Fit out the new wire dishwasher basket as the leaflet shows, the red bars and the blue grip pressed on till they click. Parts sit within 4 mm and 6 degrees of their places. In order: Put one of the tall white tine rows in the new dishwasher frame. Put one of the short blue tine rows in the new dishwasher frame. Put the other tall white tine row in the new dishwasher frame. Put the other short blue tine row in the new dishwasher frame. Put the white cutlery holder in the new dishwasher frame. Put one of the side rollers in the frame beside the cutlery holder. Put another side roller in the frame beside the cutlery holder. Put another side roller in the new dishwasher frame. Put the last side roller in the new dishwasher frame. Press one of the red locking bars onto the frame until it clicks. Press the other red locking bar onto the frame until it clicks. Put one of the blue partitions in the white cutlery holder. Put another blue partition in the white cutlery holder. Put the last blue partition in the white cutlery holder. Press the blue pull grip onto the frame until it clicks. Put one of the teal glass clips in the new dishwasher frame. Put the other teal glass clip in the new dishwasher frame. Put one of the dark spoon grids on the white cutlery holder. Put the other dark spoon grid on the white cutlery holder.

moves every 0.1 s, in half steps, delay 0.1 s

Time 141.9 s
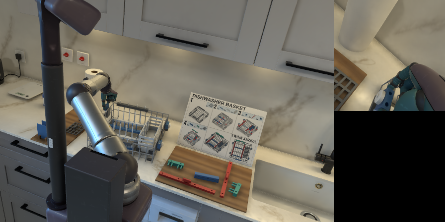C528 R437698615498600500521500598021t515522624i515571626m507545563r490543556l478541551e430629500

R509504492
hold
R502506497
R502512497
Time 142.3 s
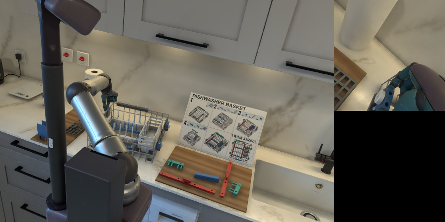C528 R438699614498600501520499598021t515522624i515571626m507545563r490543556l478541551e431628499

R502512497
hold
hold
hold
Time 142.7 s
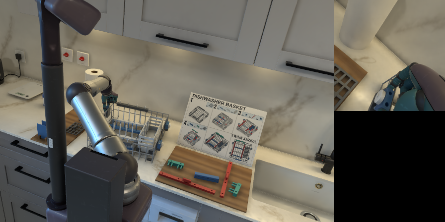C528 R438701614498600501520499598021t515522624i515571626m507545563r490543556l478541551e430628500

R501508498
R501518498501498498500
R501526498
R502526497501498496500
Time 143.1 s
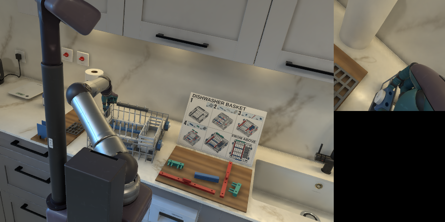C528 R438703614498600501519499598021t515522624i515571626m507545563r490543556l478541551e430629500

R501518496
R501508496501500498500
hold
R502500497
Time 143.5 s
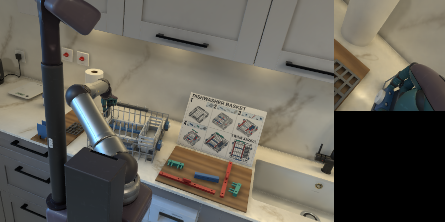C528 R438706614500600502519498598021t515522624i515571626m507545563r490543556l478541551e430631500

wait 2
Rt500507499i501492499
Rt499500500i500500501
Rt500498500i500502500
Rt500496500i500504500
Rt500492500i500508499m500499503r500499502l500500502
Rt500492500m500499506r501496504l501497503
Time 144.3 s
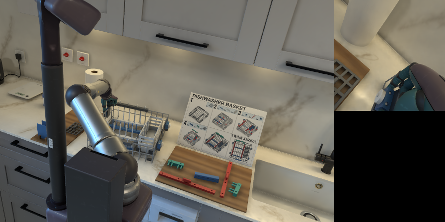C528 R438706614500600502519498598027t516518625i515575626m507545563r490543556l478541551e430631500

Ri500503500r500499505l501498505
Rm500500506r500499503l500499502
R501484498t499498500i500499500m500500506r500501504l500500502
R501460498t499499500l500500502
